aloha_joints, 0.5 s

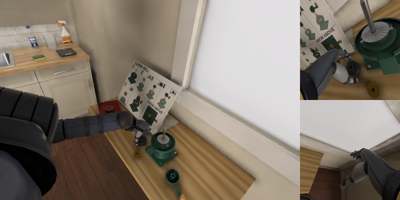R joints 112 12 -73 83 -107 102 -112, 547 17 549, 0 0 -100, 100 0 0, 96, tips 15 -12 123, 21 106 124, 4 106 125, -13 107 122, -28 104 102. L joints -30 41 18 106 21 -55 41, 368 521 30, 0 0 -100, -82 -57 0, 68, tips 15 -6 125, 24 -88 125, 6 -89 125, -10 -40 66, -21 -39 59. Torso joints 869. Camera 195 12 661, 30 75 -59, 94 -34 5
[-0.515, 0.720, 0.319, 1.857, 0.372, -0.952, 0.712, 0.71, 0.015, -0.006, 0.125, 0.024, -0.088, 0.125, 0.006, -0.089, 0.125, -0.010, -0.040, 0.066, -0.021, -0.039, 0.059, 1.956, 0.202, -1.269, 1.455, -1.860, 1.779, -1.958, 1.00, 0.015, -0.012, 0.123, 0.021, 0.106, 0.124, 0.004, 0.106, 0.125, -0.013, 0.107, 0.122, -0.028, 0.104, 0.102, 0.869]

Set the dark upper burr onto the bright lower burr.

[-0.501, 0.700, 0.296, 1.823, 0.350, -0.921, 0.709, 0.65, 0.015, -0.009, 0.125, 0.024, -0.083, 0.125, 0.006, -0.084, 0.125, -0.010, -0.040, 0.066, -0.021, -0.039, 0.059, 1.955, 0.202, -1.270, 1.455, -1.860, 1.779, -1.958, 1.00, 0.015, -0.012, 0.123, 0.021, 0.106, 0.124, 0.004, 0.106, 0.125, -0.013, 0.107, 0.122, -0.028, 0.104, 0.102, 0.869]
